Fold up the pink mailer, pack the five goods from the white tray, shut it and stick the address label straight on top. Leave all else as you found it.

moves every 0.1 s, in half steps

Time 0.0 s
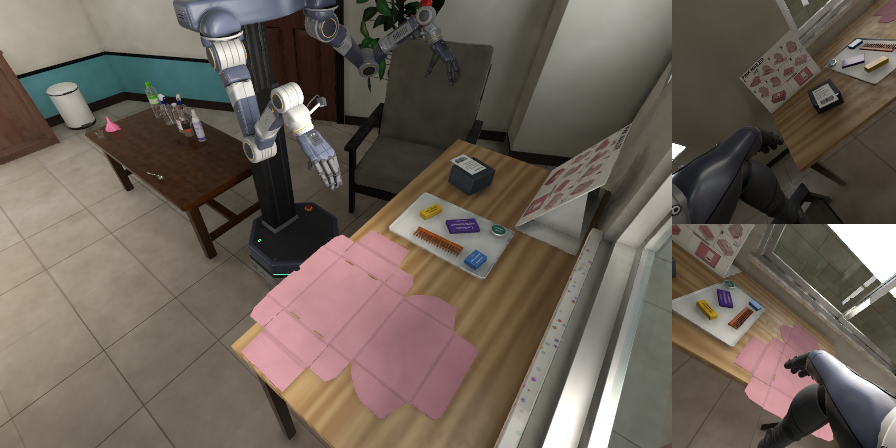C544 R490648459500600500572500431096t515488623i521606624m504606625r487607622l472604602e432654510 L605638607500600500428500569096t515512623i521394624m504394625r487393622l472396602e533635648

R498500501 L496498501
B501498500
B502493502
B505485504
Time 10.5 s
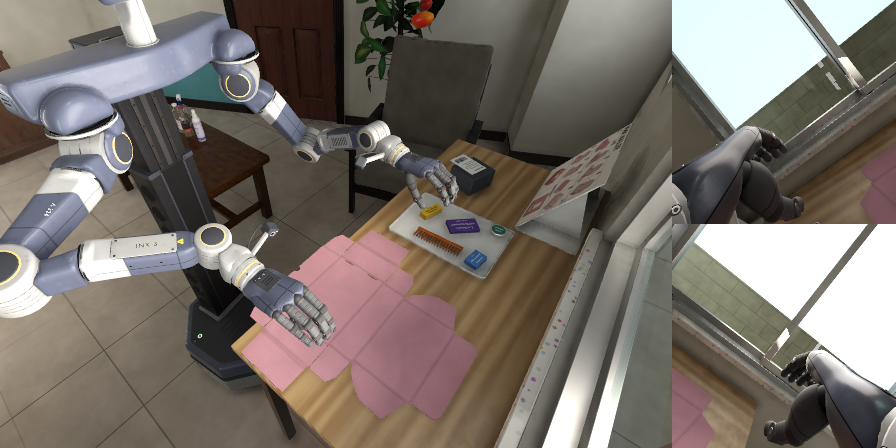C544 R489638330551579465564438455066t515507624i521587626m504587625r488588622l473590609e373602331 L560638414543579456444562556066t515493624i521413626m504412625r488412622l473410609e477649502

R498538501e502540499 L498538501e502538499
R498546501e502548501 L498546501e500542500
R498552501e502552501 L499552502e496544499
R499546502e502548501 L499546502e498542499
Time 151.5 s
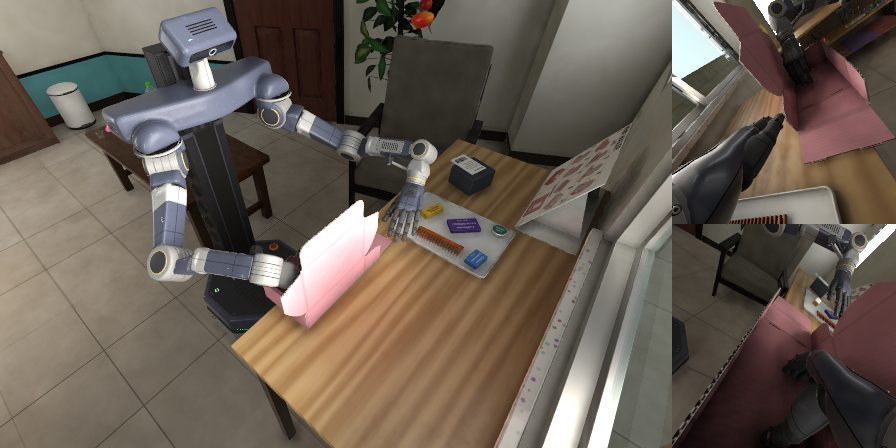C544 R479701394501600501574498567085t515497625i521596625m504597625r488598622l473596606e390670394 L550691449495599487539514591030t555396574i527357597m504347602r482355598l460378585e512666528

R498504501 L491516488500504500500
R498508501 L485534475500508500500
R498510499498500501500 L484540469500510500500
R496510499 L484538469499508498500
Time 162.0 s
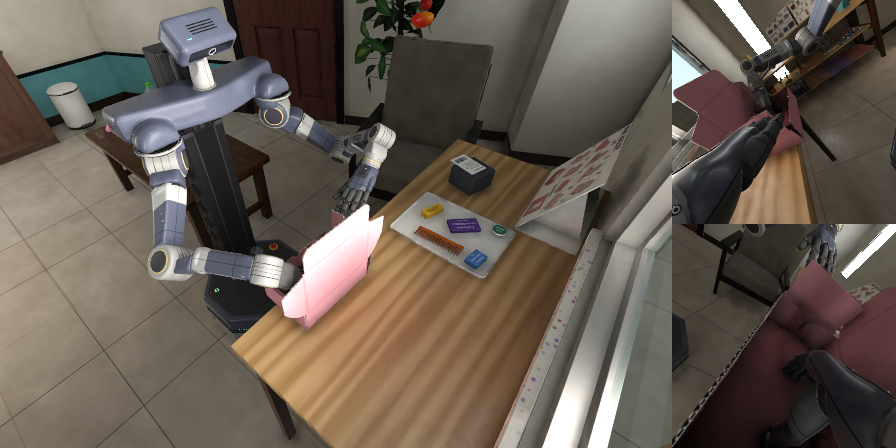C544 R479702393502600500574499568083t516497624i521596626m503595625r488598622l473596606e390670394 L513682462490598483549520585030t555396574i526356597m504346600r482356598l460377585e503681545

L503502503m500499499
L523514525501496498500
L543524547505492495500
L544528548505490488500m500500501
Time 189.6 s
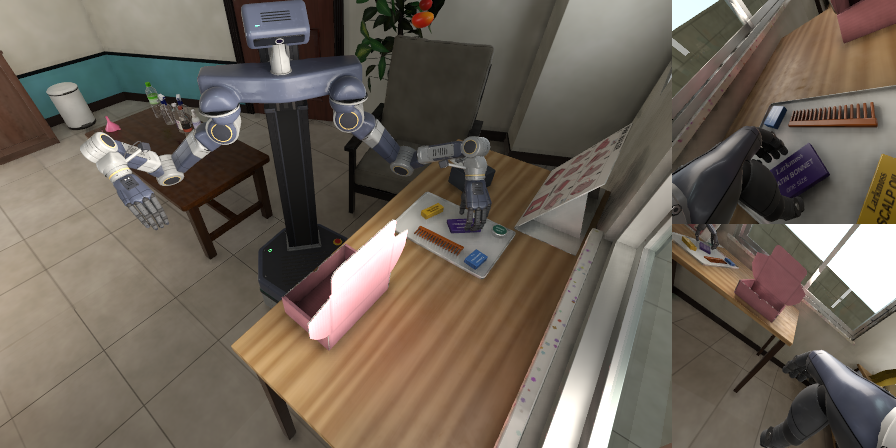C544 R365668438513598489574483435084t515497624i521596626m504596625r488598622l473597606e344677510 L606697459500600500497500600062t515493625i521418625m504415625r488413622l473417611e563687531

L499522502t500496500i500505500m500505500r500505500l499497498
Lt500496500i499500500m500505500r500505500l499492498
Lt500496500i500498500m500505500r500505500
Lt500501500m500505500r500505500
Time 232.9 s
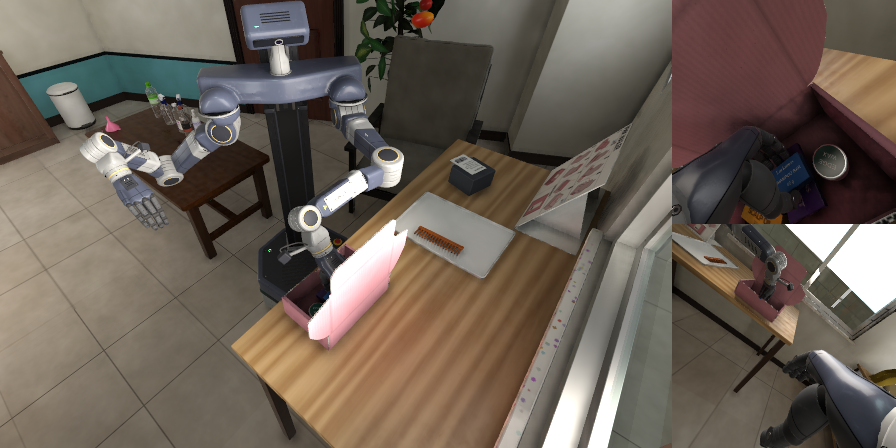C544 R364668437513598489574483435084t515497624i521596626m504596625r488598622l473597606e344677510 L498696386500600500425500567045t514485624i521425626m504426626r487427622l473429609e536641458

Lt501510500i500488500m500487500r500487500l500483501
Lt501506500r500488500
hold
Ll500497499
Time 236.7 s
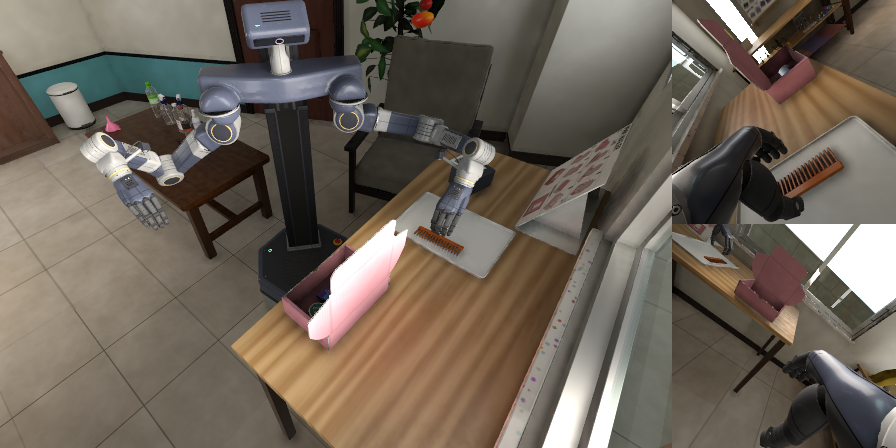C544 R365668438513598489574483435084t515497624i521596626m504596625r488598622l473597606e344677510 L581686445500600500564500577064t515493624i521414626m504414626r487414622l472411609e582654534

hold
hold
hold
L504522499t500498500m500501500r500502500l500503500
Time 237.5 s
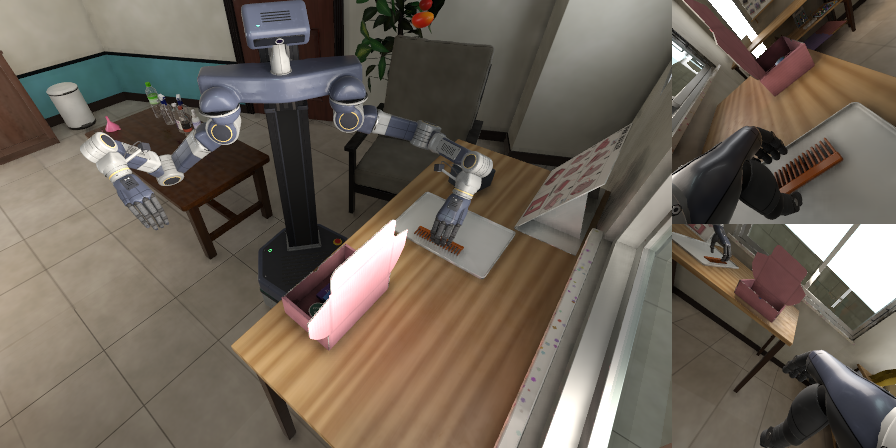C544 R365668437513598489574483435084t515497624i521596626m504596625r488598622l473597606e344677510 L582697443500600500563500578054t515486625i521417625m504417626r487416622l472414609e580660534

L499532502500500500500e497510503
L501524502i500499500m500499500
L501514502
L498506501
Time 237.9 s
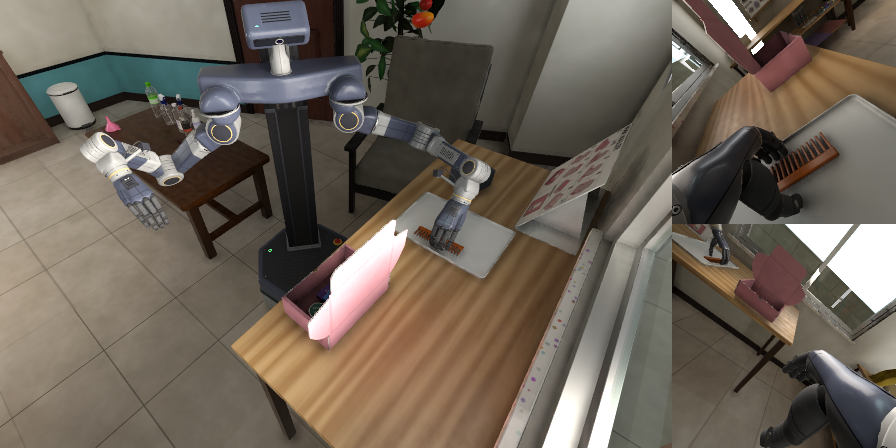C544 R364668438513598489574483435084t515497624i521596626m504596625r488598622l473597606e344677509 L582701444500600500563500578058t515490624i521417625m504417625r487416622l472414609e580662534

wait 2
Lt500496500i500504500m500504500r500504500l500504500
Lt500495500i500505500m500505500r500505500l500505500
Lr500505500l500505500
Lt500495500i500505500m500505500r500505500l500505500
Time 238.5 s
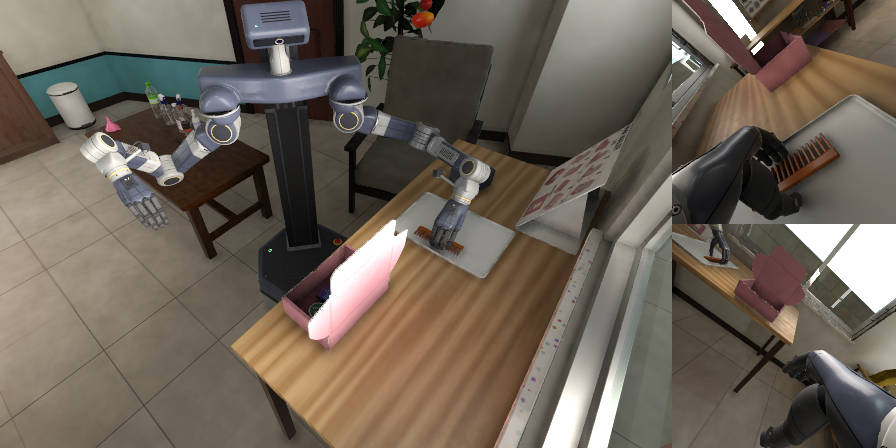C544 R364668438513598489574483435084t515497624i521596626m504596625r488598622l473597606e344677509 L582701443500600500563500578053t515488624i521420626m504421625r487420622l472419609e579662534

Li500505500m500505500r500505500l500505500
Lt500496500i500505500m500505500r500505500l500505500
Lt500495500i500505500m500505500r500505500l500505500
Li500505500m500505500r500505500l500505500
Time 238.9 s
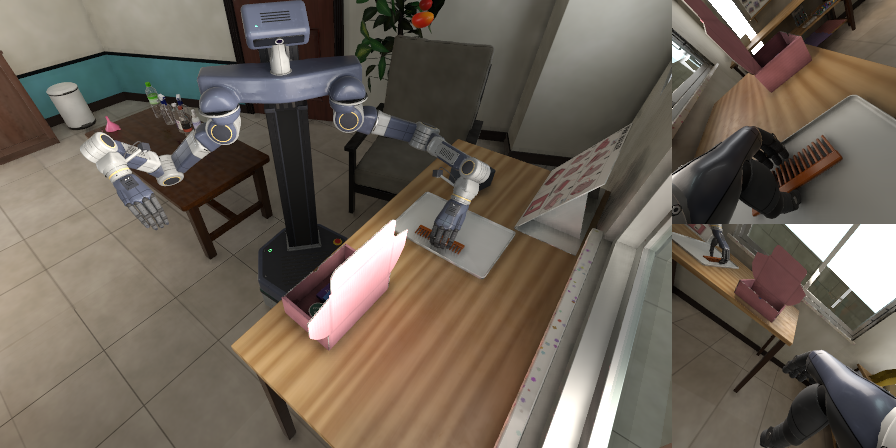C544 R364668438513598489574483435084t515497624i521596626m504596625r488598622l473597606e344677509 L582701443500600500563500578044t515485625i521424626m504427625r487426622l472426609e579662534

Lt500495500i500506500m500505500r500505500l500505500
Lt500499500i500506500m500499500r500505500l500505500
Li500506500m500499500r500505500l500505500
Lt500495499i500502499m500502499r500501500l500502500
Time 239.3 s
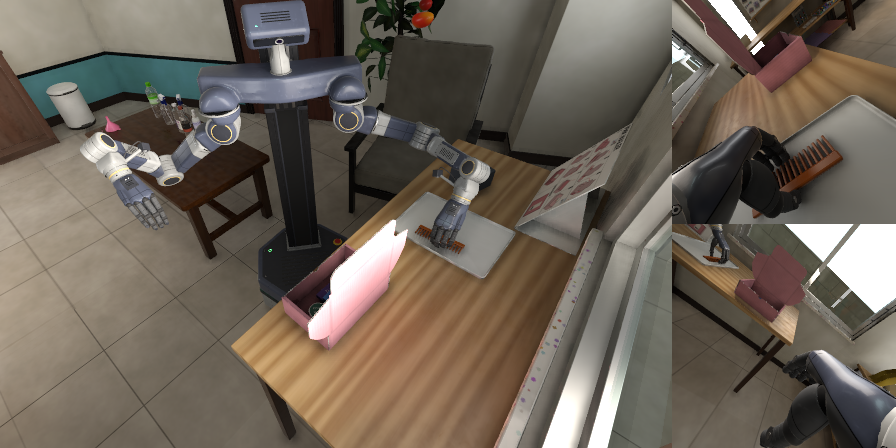C544 R364668438513598489574483435084t515497624i521596626m504596625r488598622l473597606e344677509 L582701443500600500563501578043t515485625i521429626m504427626r487432622l472433609e580662534

Lt501490499i500504499m500504499r500501500
Lt501487498i500504499r500502499
Li500505499r500502499
hold
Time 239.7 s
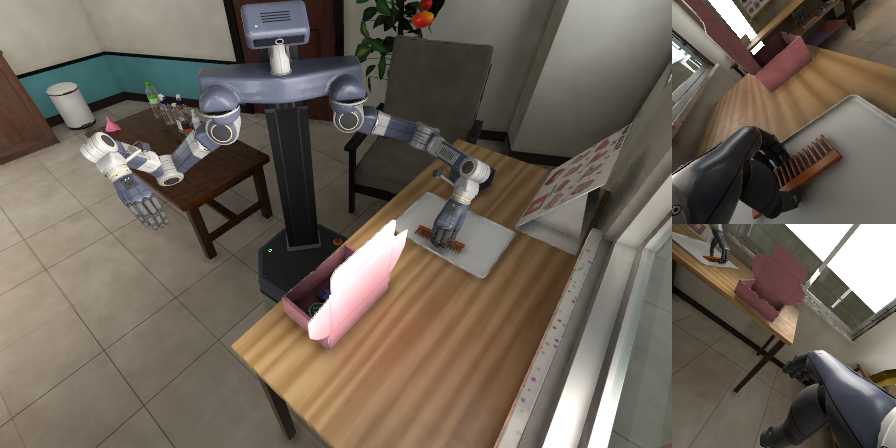C544 R364668438513598489574483435084t515497624i521596626m504596625r488598622l473597606e344677509 L582701443500600500563500578040t515483624i521428625m504429625r487431622l472432609e579662534

Lt500490499
Lr500501500
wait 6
L501468502
L499432502
L490418501500496500500e513460501
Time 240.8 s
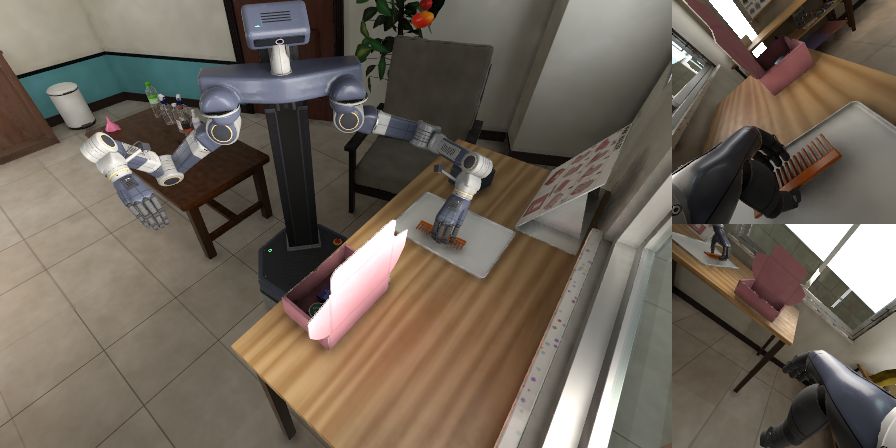C544 R365668437513599489574483435084t515497624i521596626m504596625r488598622l473597606e344677509 L582694443500600500563500578040t515483624i521428625m504429625r487431622l472432609e581659534

L477424498500490500500e511462503
L448442491500480500500e506476509
L421460484500470500500e503486510
L402470480500462500500e503484503
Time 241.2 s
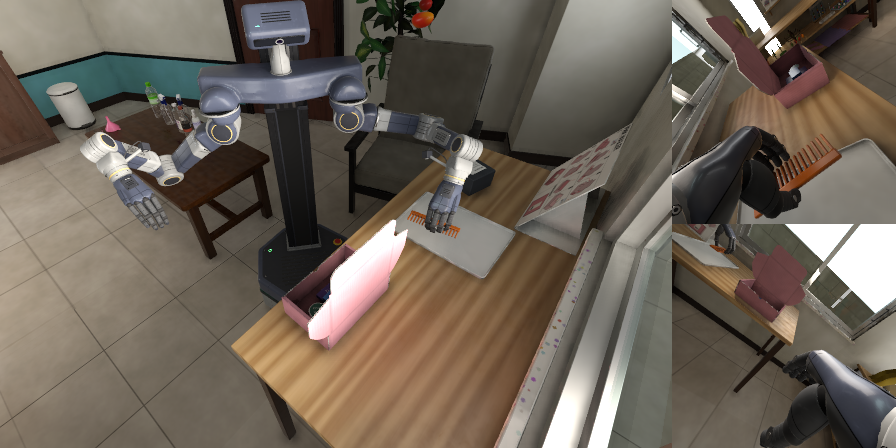C544 R365668438513598489574483435084t515497624i521596626m504596625r488598622l473597606e344677509 L571681441500600500551500586040t515483624i521428625m504429625r487431622l472432609e582653535

L391474477500456500500e506478492
L386478476500454500500t499490498m501504499r500501500e510468475
L387478478498454501500e508460450
L388478476499456502500e505454424
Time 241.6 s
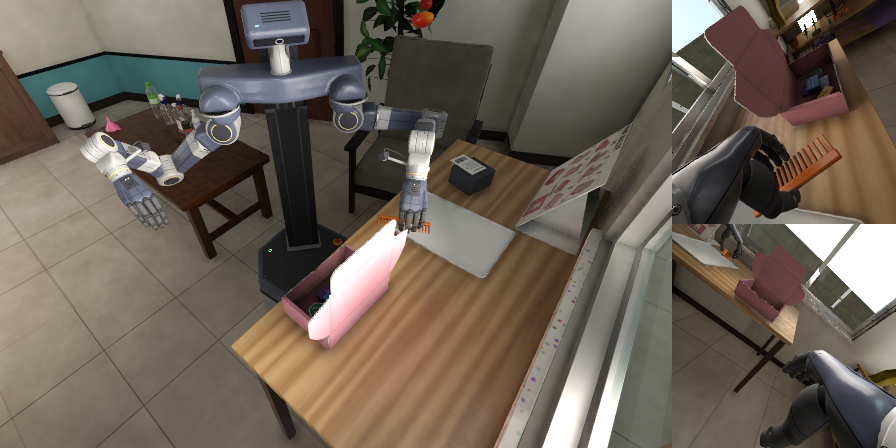C544 R364668438513598489574483435084t515497624i521596626m504596625r488598622l473597606e344677510 L547676436501600500519499598040t514483624i521428625m504429625r487432622l472432609e584646529

L393480470499456502500e498448399
L404486459499454502500
L415490446499454502500
L428496430500456500500
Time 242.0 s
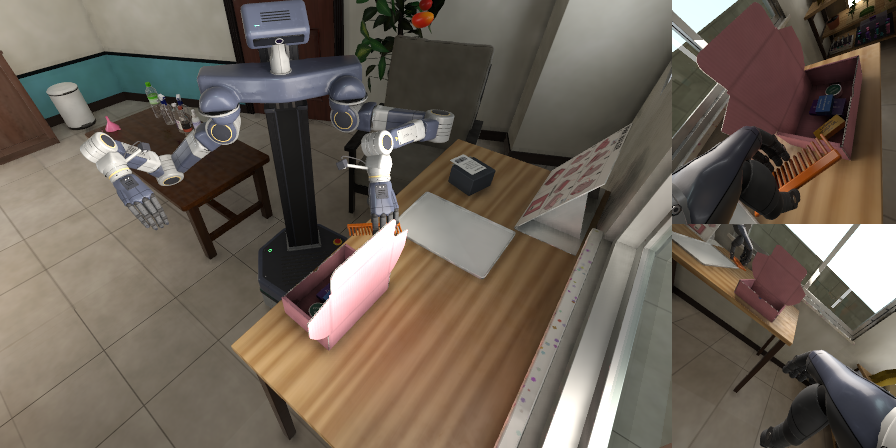C544 R364668438513598489574483435084t515497624i521596626m504596625r488598622l473597606e344677510 L525673427500600500485500599040t514483624i521428625m504428625r487432622l472432609e581636504

L439500419500458500500e437468370
L443502416498458501500e426474383
L445500415498458501500e411484389
L445500415500458500500e404488401
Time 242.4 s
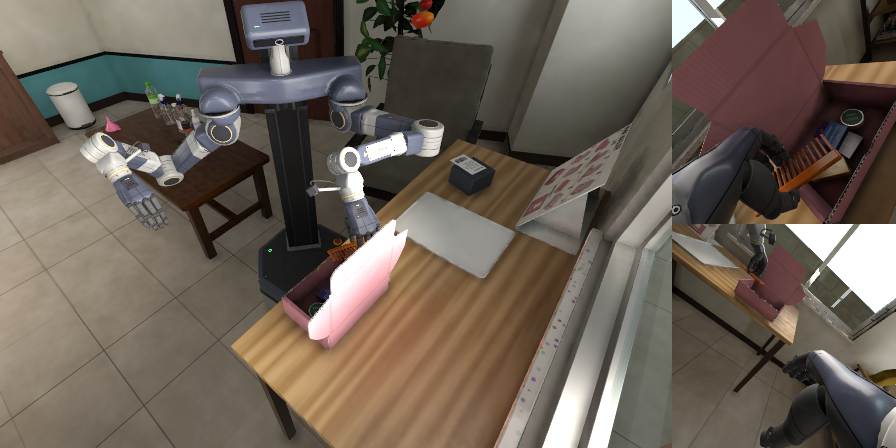C544 R364668437513598489574483435084t515497624i521596626m504596625r488598622l473597606e344677510 L511673408500600500454500589040t514483624i521428625m504428626r487432622l472432609e564630477

L445504415500458500500t501490499r500502500
L448508419498460501500
L454514427498464501500
L471538454498476501500
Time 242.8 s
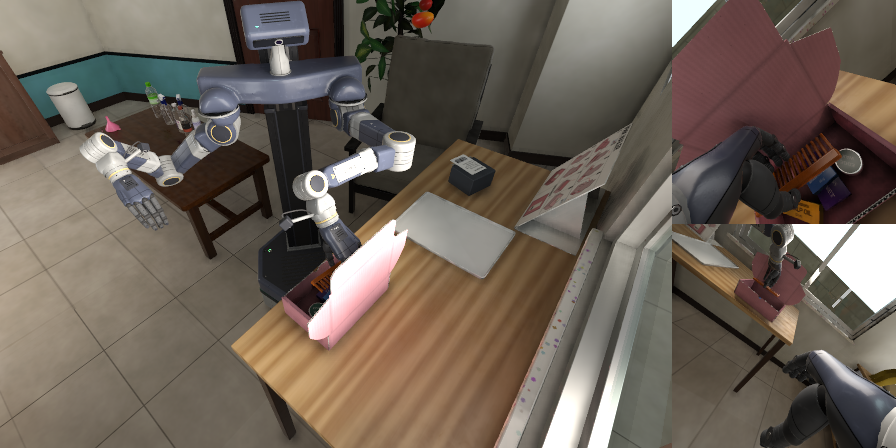C544 R364668437513598489574483435084t515497624i521596626m504596625r488598622l473597606e344677510 L501675391500600500432500573040t515483624i521428625m504428625r487433622l472432609e540630460

L488560478498488501500e464528483
L498564494e488528495
L502556501e495528497
L501546504e498522499
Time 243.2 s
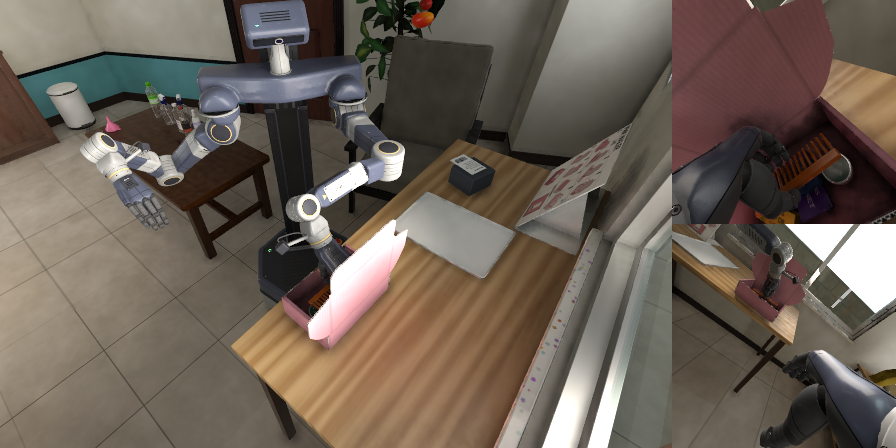C544 R364668438513598489574483435084t515497624i521596626m504596625r488598622l473597606e344677510 L498689386500600500426500567040t515483624i521428625m504429625r487433622l472432609e536636458

L501530502e495516497
L501516504
hold
L503500503500500500500
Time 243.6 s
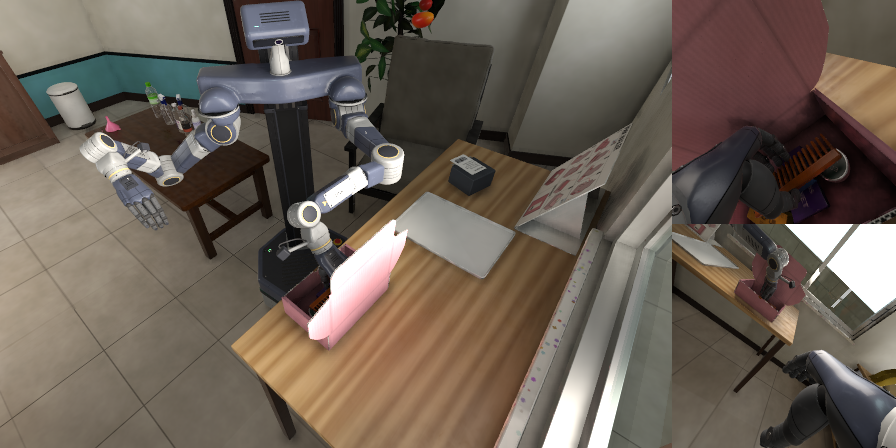C544 R364668438513598489574483435084t515497624i521596626m504596625r488598622l473597606e344677510 L498693386500600500426500567040t515483624i521428625m504429625r487433622l472432609e536638458

L502500501
hold
Lt501492499i500504499m499503499
Lt500497500i500501500m500501500
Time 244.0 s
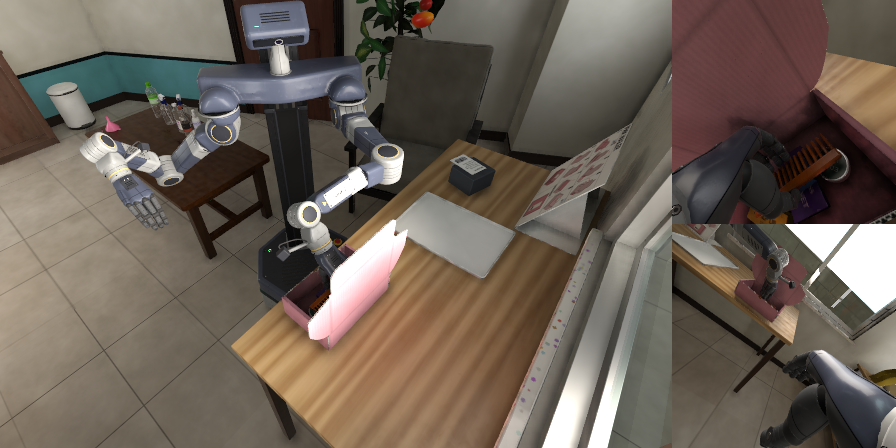C544 R364668438513598489574483435084t515497624i521596626m504596625r488598622l473597606e344677510 L498693386500600500426500567040t515483624i521428625m504429625r487433622l472432609e536638458

Lt500501500i500499500m500499500r500499500l500499500
Lt500502500i500498500m501498500r500497500l500497500
Lt500503500i500497500m500496500r500496500l500496500
Lt500504500i500496500m500495500r500495500l500495500
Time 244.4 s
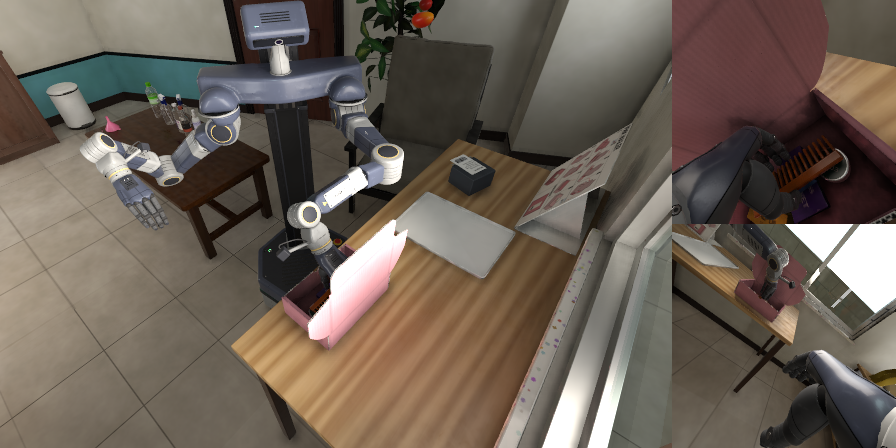C544 R364668437513598489574483435084t515497624i521596626m504596625r488598622l473597606e344677510 L498693386500600500426500567044t515486624i521426625m505426626r487431622l472430609e536638458

Lt500504500i500492500m500492500r500488500l500486500
Lt500502500r500488500
Li500496500
L501498502t500499500
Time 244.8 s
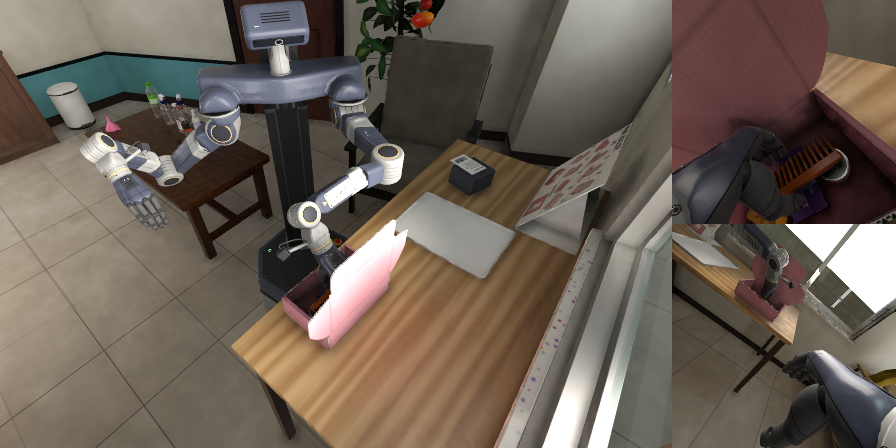C544 R364668437513598489574483435084t515497624i521596626m504596625r488598622l473597606e344677510 L498693386500600500426500567055t515489624i521419625m505419626r487418622l472416609e536638458

hold
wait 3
L501496502
L501492502
L503482503
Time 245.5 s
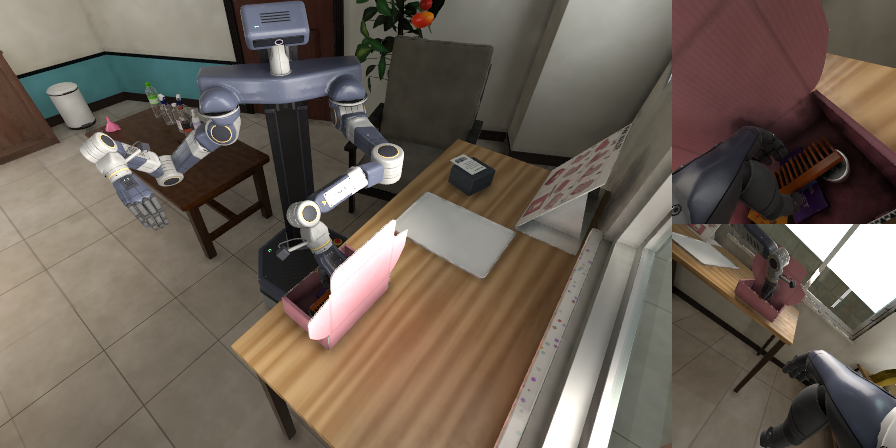C544 R364668437513598489574483435084t515497624i521596626m504596625r488598622l473597606e344677510 L497692386500600500426500567055t515488624i521419625m505418626r487418622l472416609e536638458

L503452503
L501424504
L502418514497504497500e510454506
L505426528492510494500
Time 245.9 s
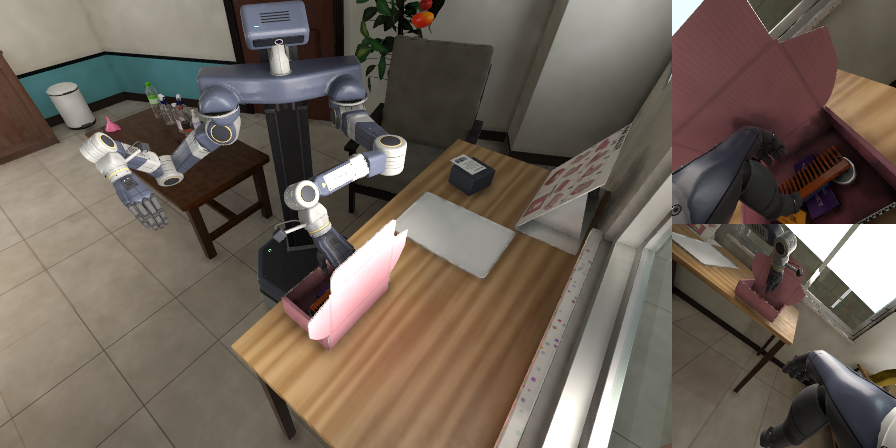C544 R364668437513598489574483435084t515497624i521596626m504596625r488598622l473597606e344677510 L498676388502600498427503569055t515488624i521419625m505418626r487418622l472416609e537631458

L510444553487520489500
L512460576480528487500
L514466585477532483500e572476545
L513470588477534483500e567474549
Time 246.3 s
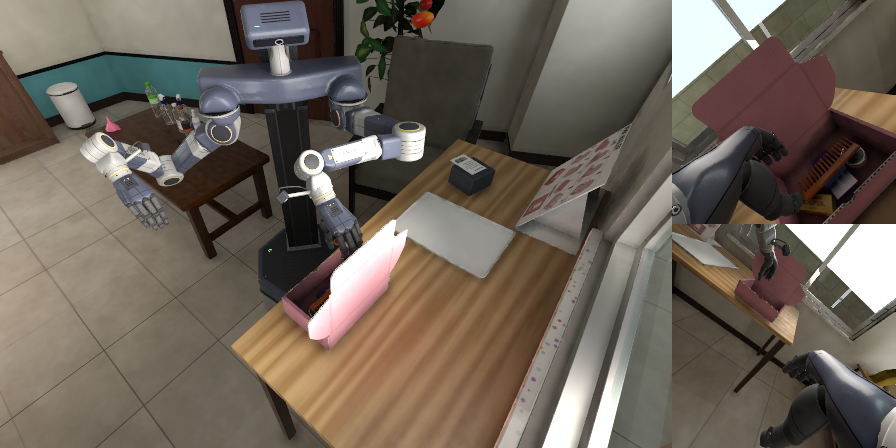C544 R364668438513598489574483435084t515497624i521596626m504596625r488598622l473597606e344677510 L500668401510598483442519579055t515488624i521419625m505418626r487418622l472416609e550625466

L513472590477534483500e561476552
L512474584477532483500e555478552
L507484552487520489500
hold
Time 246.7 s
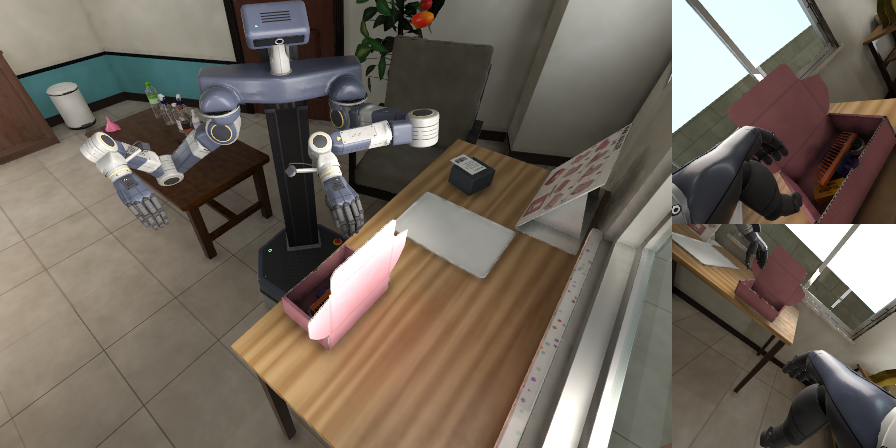C544 R364668438513598489574483435084t515497624i521596626m504596625r488598622l473597606e344677510 L503662417515592465464538585055t515488624i521419625m505418626r487418622l472416609e561620476

hold
hold
L501500504
hold
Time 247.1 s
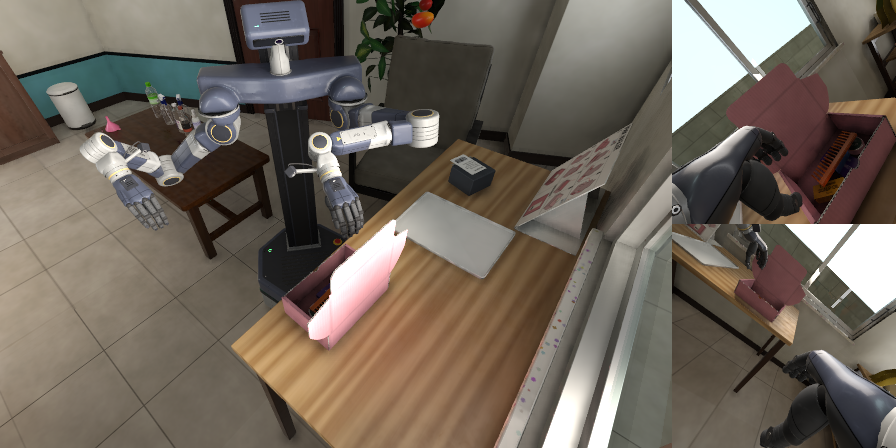C544 R364668437513598489574483435084t515497624i521596626m504596625r488598622l473597606e344677509 L502663417515593466464537585055t515488624i521419625m505418626r487418622l472416609e561620476

B500498502
B501491510
B502481521
B502471532
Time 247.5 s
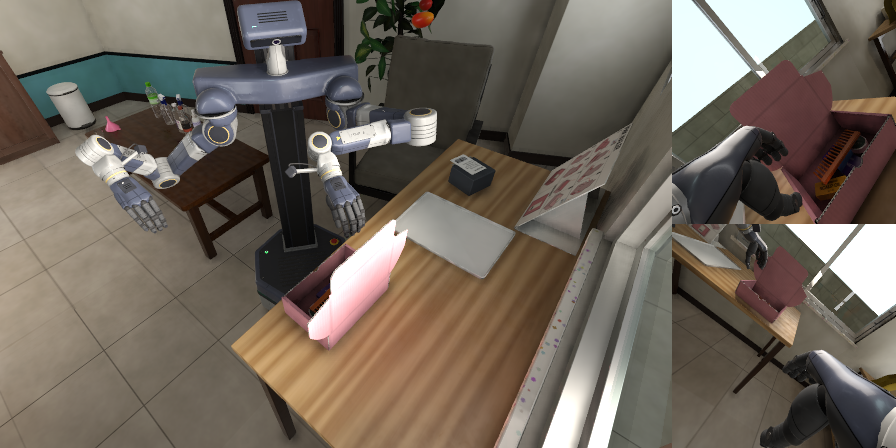C544 R364667432513599489577483438084t515497624i521596626m504596625r488598622l473597606e341677505 L503663418516593466460537584055t515488624i521419625m505418626r487418622l472416609e560620478

B503463541
B505455549
B506449557
B507444563
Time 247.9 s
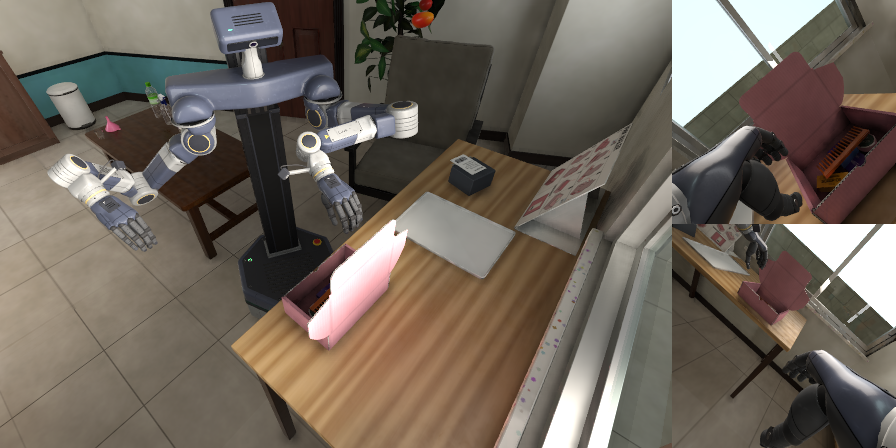C544 R362668416515598491585483449084t515497624i521596626m504596625r488598622l473597606e329677483 L502662421521593469449537577055t515488624i521419625m505418626r487418622l472416609e549620489

B507441567
B507438569
L501498502 B508438569
B508439568
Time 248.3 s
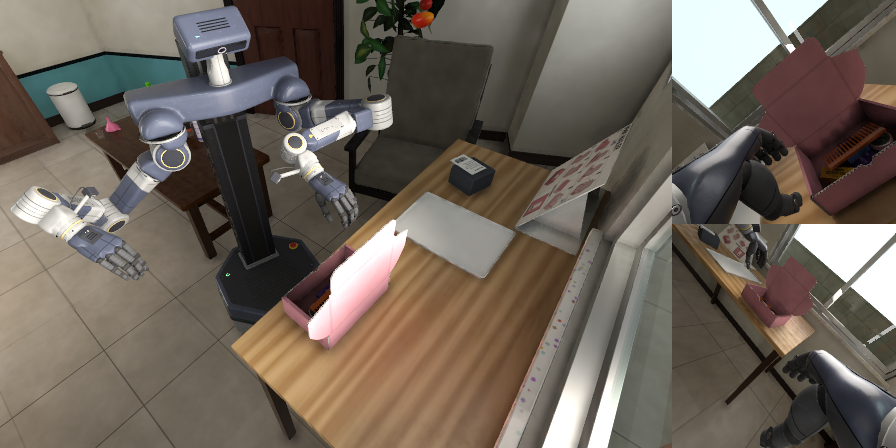C544 R365668387517598495594483471084t515497624i521596626m504596625r488598622l473597606e318677449 L499662425528593475432537563055t515488624i521419625m505418626r487418622l472416609e532620502

B507441566
B507445562
B506451555
B504458547
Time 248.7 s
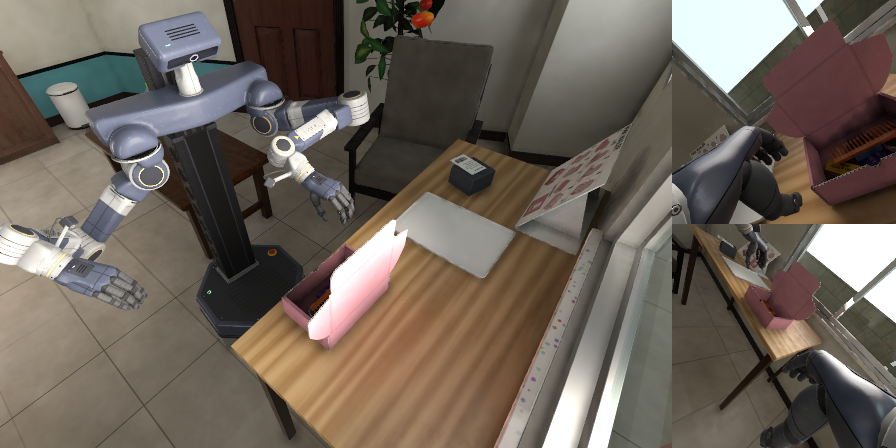C544 R372668366517598499598483489084t515497624i521596626m504596625r488598622l473597606e314677417 L497662427532593480422537550055t515488624i521419625m505418626r487418622l472416609e514620510

B503466539
B503474529
B501483518
B500493508
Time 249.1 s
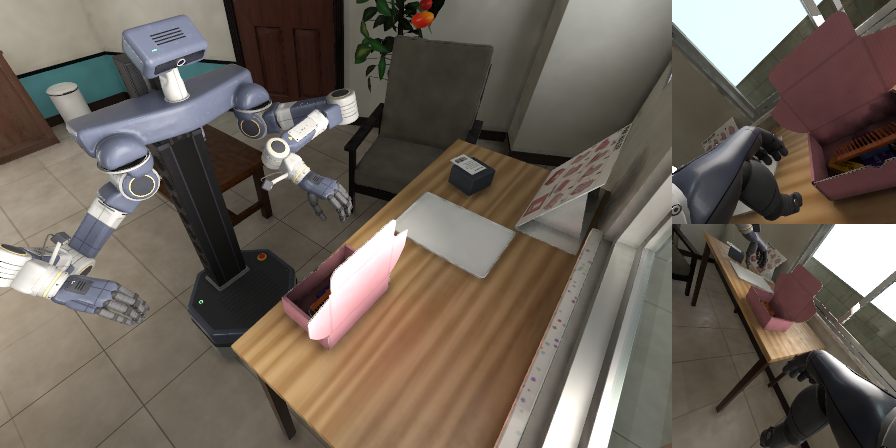C544 R376668357517598500598483496084t515497624i521596626m504596625r488598622l473597606e315677401 L496663429533593483418537543055t515488624i521419625m505418626r487418622l472416609e505620513

hold
hold
hold
hold
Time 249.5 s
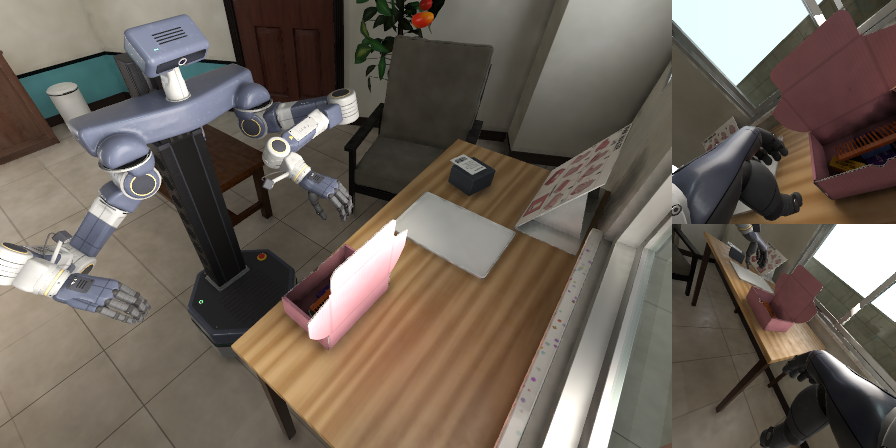C544 R376668358517598500598483496084t515497624i521596626m504596625r488598622l473597606e315677401 L497662429533593483418537543055t515488624i521419625m505418626r487418622l472416609e505620513

R498500501 L498498501
R499490502e500490500 L499490502e500492500
R501472504e500474500 L501474504e500476500
R501458504e501460498 L501460504e500462500
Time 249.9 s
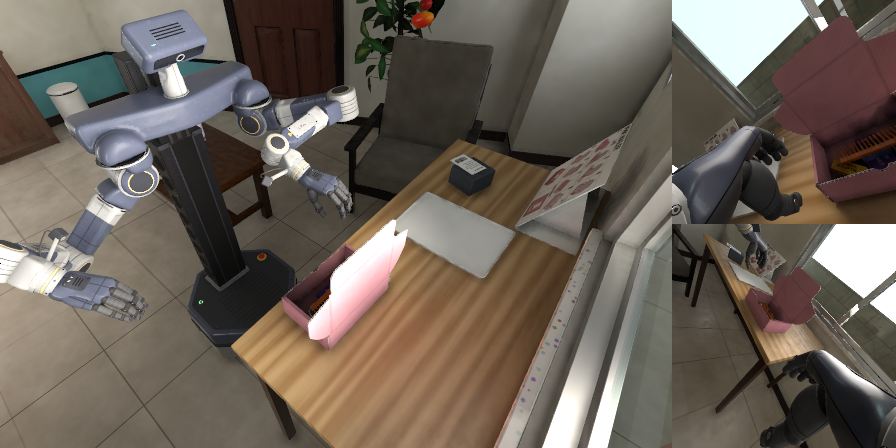C544 R376664358517598500598483496084t515497624i521596626m504596625r488598622l473597606e315674401 L497658429533593483418537543055t515488624i521419625m505418626r487418622l472416609e505618512

R499452504e501456496 L501452504e500458500
R499452502e501456496 L499452502e500458500
R501460502e502460499 L499460502e500460500
R501474502e501472504 L501476502e499470498
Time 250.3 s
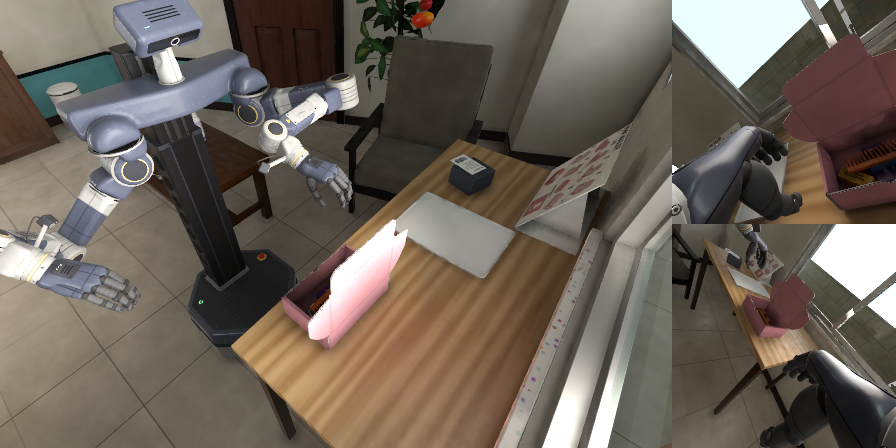C544 R376654358517598500598483496084t515497624i521596626m504596625r488598622l473597606e315664400 L496649429533593483418537543055t515488624i521419625m505418626r487418622l472416609e505608513

L501492502
hold
hold
hold
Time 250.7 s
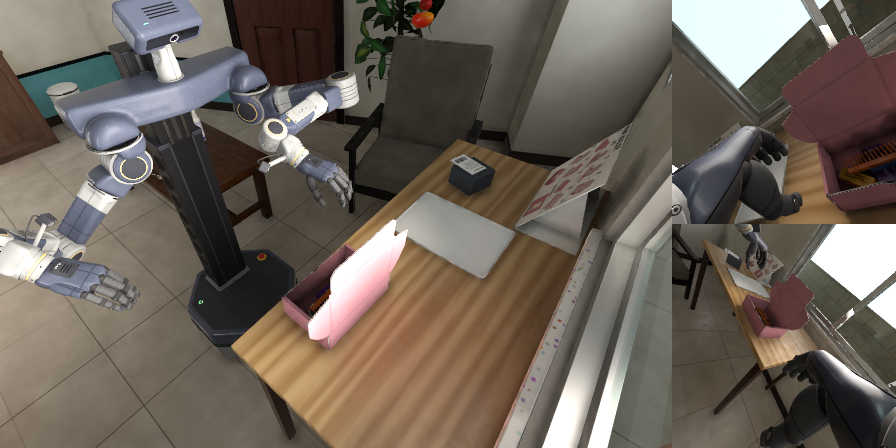C544 R376654358517598500598483496084t515497624i521596626m504596625r488598622l473597606e315663401 L497649429533593483418537543055t515488624i521419625m505418626r487418622l472416609e505607512

L509480464491506488500t500502500i500498500m499498500r500498500l500498500
L519464425484512477500t500510500i500489500m499490500r500490500l500490498
L522462411483514474500t500518500i500482500m500483500r500483500l500485496e490490455
L524462411480514472500t500515500i500486500e489488457
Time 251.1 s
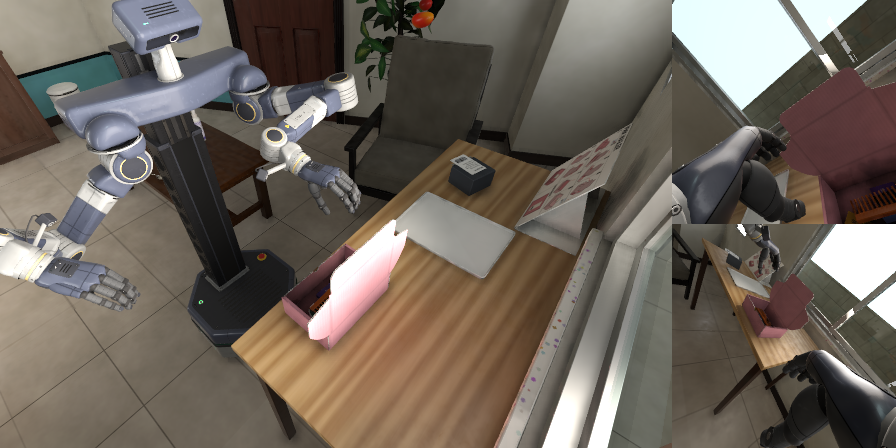C544 R376654358517598500598483496084t515497624i521596626m504596625r488598622l473597606e315663401 L501642412545584470429554545081t515501625i521404626m504406626r487405622l472404606e503606506

L524460411478514473500
L522458411480514472500
L523460413480514472500e489506457
L525464413481514474500e486508456
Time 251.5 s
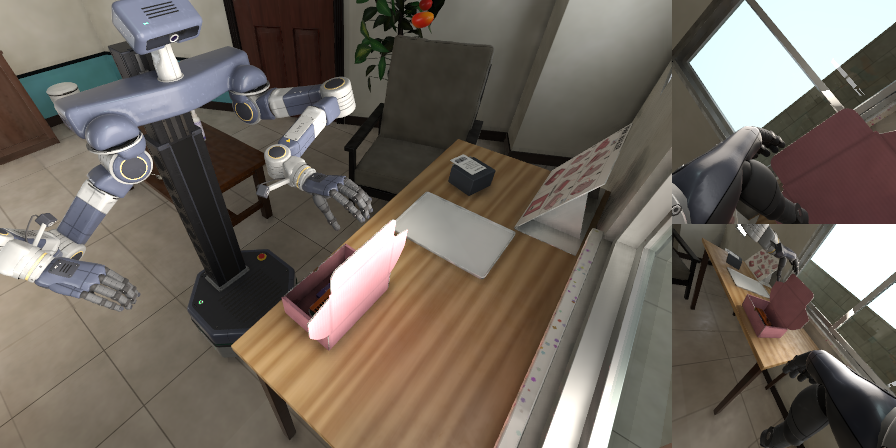C544 R376654358517598500598483496084t515497624i521596626m504596625r488598622l473597606e315663401 L507633392557568454447574542090t515506624i521401626m504401626r487400622l472401605e501606497

L526472419481512476500e487514458
L527486429482510480500e491524465
L530510449488508485500e492528469
L533532467491504490500
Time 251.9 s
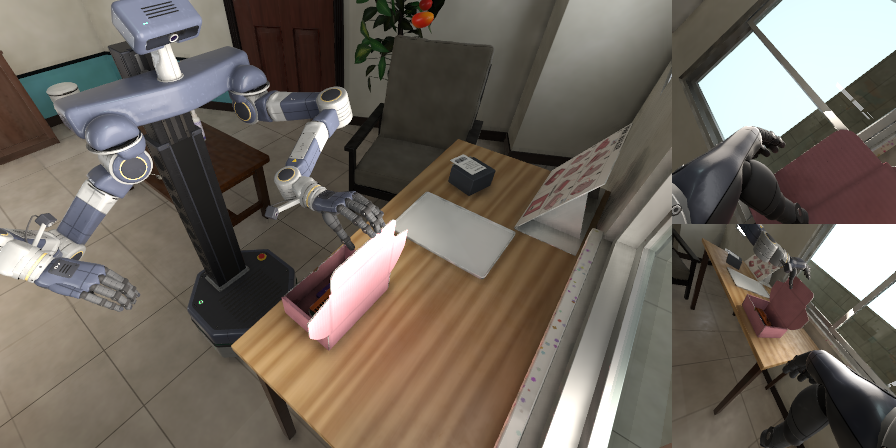C544 R376654358517598500598483496084t515497624i521596626m504596625r488598622l473597606e315663401 L514632377563555444460584537090t515506624i521401626m504401626r487400622l472401605e498610489

L525540479492500494500
L515542488492500494500
L507542496494500491500
L499540504494500491500e497530490
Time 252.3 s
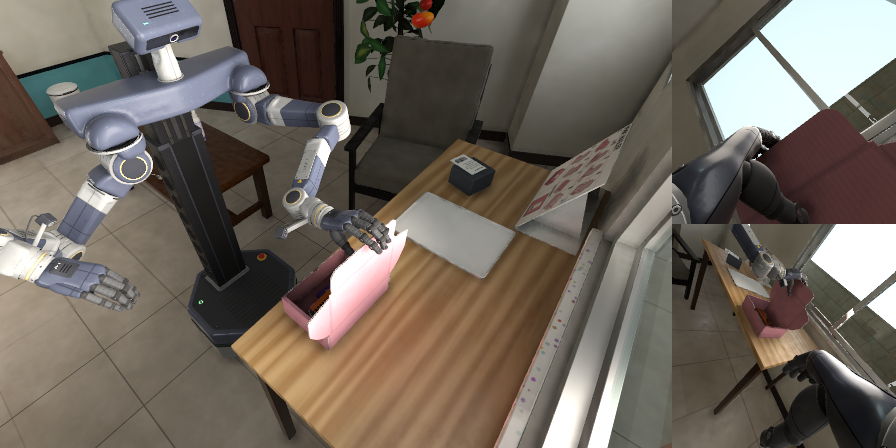C544 R376654358517598500598483496084t515497624i521596626m504596625r488598622l473597606e315663401 L517641374565548442464588533090t515506624i521401626m504401626r487400622l472401605e498618485

L496530509489500490500e494526493
Re501502498 L494524510486500487500i500501500e496528491
L492524510485500483500e493532489
L492524510482500480500i499505502e490534486
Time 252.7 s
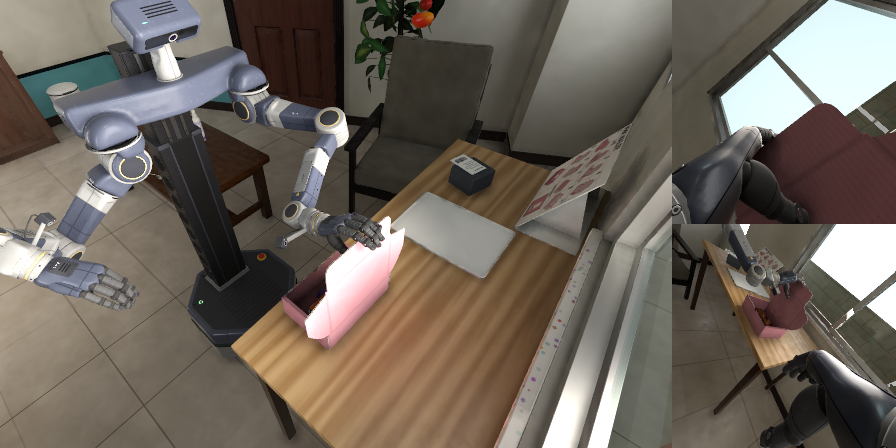C544 R376654358518598500598482496084t515497624i521596626m504596625r488598622l473597606e315663401 L515643376571532437476595522093t515506624i521395624m504401626r487400622l472396603e497623484

L490526511480500480500i499507502e487536483
L490528511480502480500i499510503l499505503
L490534511481502482500i500513504l499506503
L492540510483500484500i500514504l499507504
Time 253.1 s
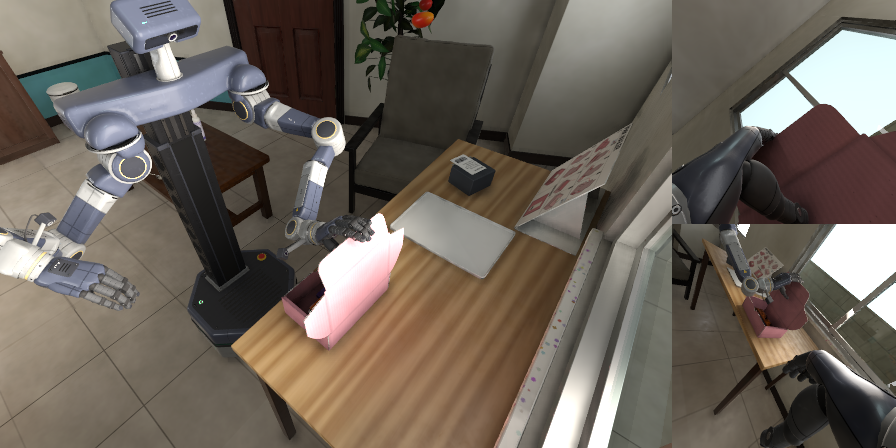C544 R376654358518598500598482496084t515497624i521596626m504596625r488598622l473597606e315663401 L512644378574510433492599507094t515505624i521392623m504401626r487400622l472396603e494630481

L492546510488500487500i500516504
L490542511492500492500i500516504l500507503
L484530517498500501500i500511502l501505502
L476524521506500509500
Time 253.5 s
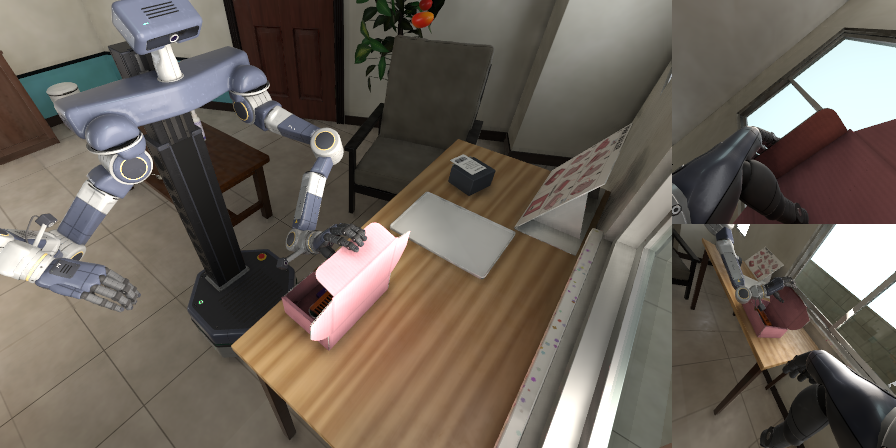C544 R376654358517598500598483496084t515497624i521596626m504596625r488598622l473597606e315663401 L509652381574506433496600504087t515506624i521406627m504401626r487400622l472404607e492637479

L473522524512500513500i500505500
L473520524515500517500i500502500e512488515
L473518524517500518500i500499500l500499500
L475518523518498520500i500498500
